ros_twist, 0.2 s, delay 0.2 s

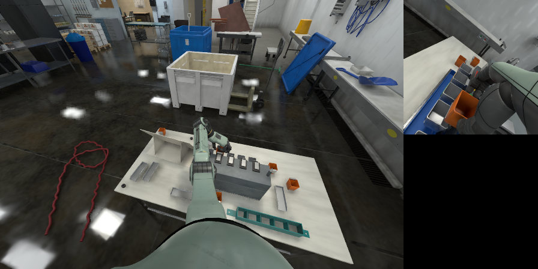R 734 46 236, 1 -9 -100, -2 -100 9, 59, tips 20 17 149, 31 95 150, 8 95 150, -13 49 79. Base. Head 15 45. Camera 109 21 995, 68 18 -71, 26 -97 0

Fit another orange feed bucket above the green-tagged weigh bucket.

twist: {linear: {x: -0.006, y: -0.013, z: 0.121}, angular: {x: -0.07, y: -0.24, z: 0.05}}
gripper: {position: 0.063}
thumb: {thumb_x: 0.000, thumb_y: -0.010, thumb_z: 0.000}
index: {index_x: 0.000, index_y: 0.009, index_z: 0.000}
middle: {middle_x: 0.000, middle_y: 0.011, middle_z: 0.000}
ring: {ring_x: 0.000, ring_y: 0.000, ring_z: 0.000}
cmd_vel: {linear: {x: 0.000, y: 0.000}, angular: {z: 0.00}}
head: {pan: 0.00, tilt: 0.00}
